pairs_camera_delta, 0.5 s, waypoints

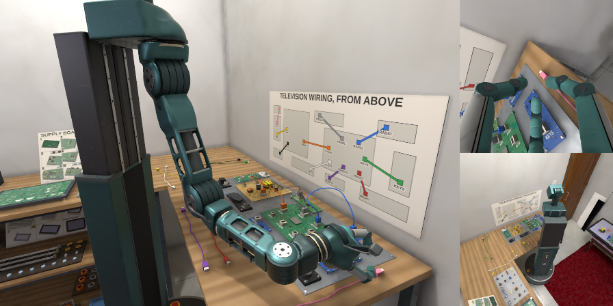R 328 256 586, 81 41 42, -48 88 5, 34, tips 0 -25 152, 22 13 152, -22 13 152. Base. Camera 1294, -5 -96 -28

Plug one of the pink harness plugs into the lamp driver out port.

position x=+1 y=+14 z=+4 rotation rx=-0.3 ry=+0.0 rz=+0.1 grip=-1 thumb thumb_x=+0 thumb_y=-1 thumb_z=+0 index index_x=+0 index_y=+1 index_z=+1 middle middle_x=-1 middle_y=+0 middle_z=+1 | base forward=+0 left=+0 turn_left=-0.1
